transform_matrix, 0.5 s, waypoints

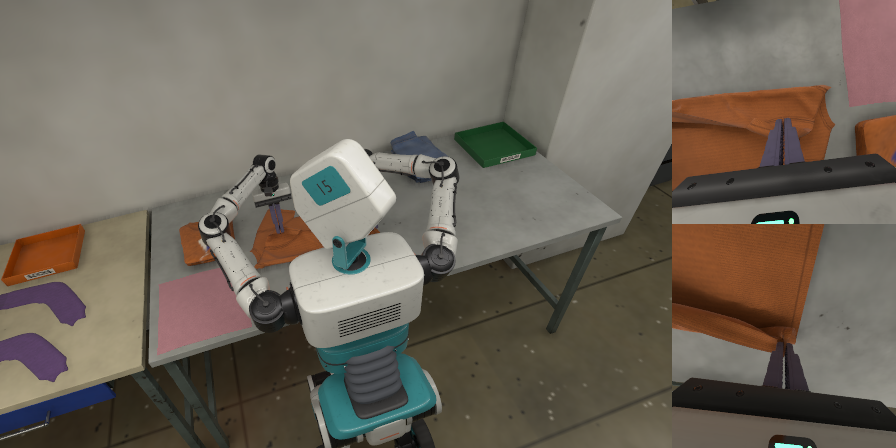R 445 -200 859, -34 0 -94, 1 -100 0, 5. L 508 143 904, -20 0 -98, -1 100 0, 4. Base. Camera -654 199 1936, 72 -17 -67, -29 -95 -8
right matrix: 0.940 0.008 -0.342 0.445 0.007 -1.000 -0.004 -0.200 -0.342 0.001 -0.940 0.859; gripper: 0.005
left matrix: -0.979 -0.010 -0.203 0.508 -0.010 1.000 0.001 0.143 0.203 0.003 -0.979 0.904; gripper: 0.004
base: 0.000 0.000 0.000

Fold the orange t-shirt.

right matrix: 0.937 0.008 -0.348 0.435 0.009 -1.000 0.000 -0.200 -0.348 -0.003 -0.937 0.869; gripper: 0.007
left matrix: -0.977 -0.012 -0.215 0.487 -0.012 1.000 -0.002 0.142 0.215 0.001 -0.977 0.925; gripper: 0.002
